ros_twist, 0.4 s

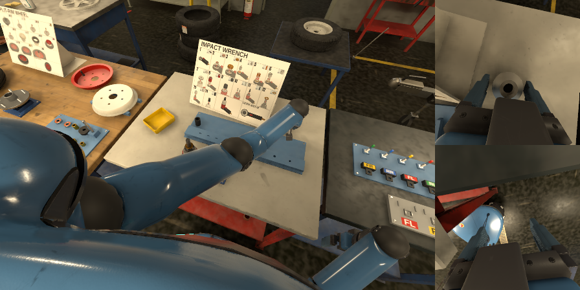R 292 -366 796, 0 0 -100, 0 -100 0, 94. L 736 -83 875, 48 -2 -88, -4 -100 0, 76. Base. Camera 91 34 1543, 52 18 -83, 34 -94 1

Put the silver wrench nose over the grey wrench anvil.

right_twist: {linear: {x: 0.000, y: 0.000, z: 0.000}, angular: {x: 0.00, y: 0.00, z: 0.00}}
right_gripper: {position: 0.094}
left_twist: {linear: {x: 0.000, y: 0.002, z: -0.013}, angular: {x: 0.00, y: 0.00, z: 0.00}}
left_gripper: {position: 0.076}
cmd_vel: {linear: {x: 0.000, y: 0.000}, angular: {z: 0.000}}
